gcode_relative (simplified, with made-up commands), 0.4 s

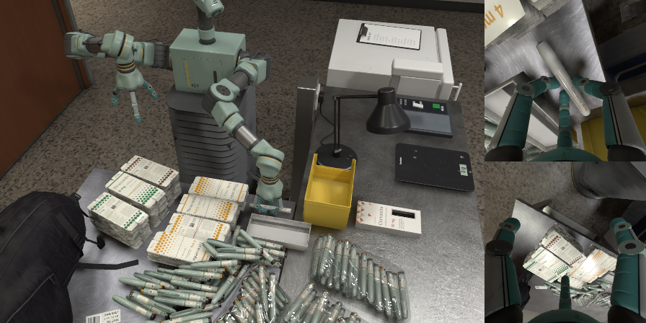R 428 -142 1080, 0 0 -100, 0 100 0, 142, tips 0 -82 147, 71 41 147, -71 41 147. L 552 373 801, 0 0 -100, -100 -5 0, 19, tips 0 21 146, 14 -9 145, -12 -9 146. Camera 1561 576 1995, -70 -21 -68, -25 97 -3

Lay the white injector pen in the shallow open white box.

T2 G91 G1 X0.0 Y0.0 Z0.0 A0.0 B0.0 C0.0 S0.5
T2 M100 (thumb) 0.0 -1.6 -0.6
T2 M100 (index) -0.3 0.5 0.0
T2 M100 (middle) 0.5 2.3 -1.1
